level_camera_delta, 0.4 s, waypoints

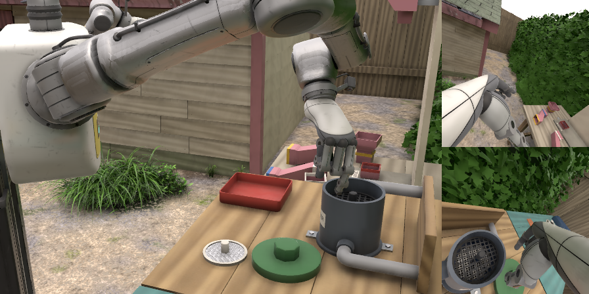R 203 380 854, -10 99 -2, 27 1 -96, 34, tips 13 16 134, 16 85 135, 7 47 80, -11 43 71. L -169 246 1626, 75 57 -32, -34 -8 -94, 104, tips 9 10 133, 25 -112 135, 7 -113 135, -11 -113 131. Base. Camera 535, 0 35 94, 100 1 0

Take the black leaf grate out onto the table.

R553500529499524502501t499500500i500500500m500500499r500500499 L500500500500500500500 B500500500
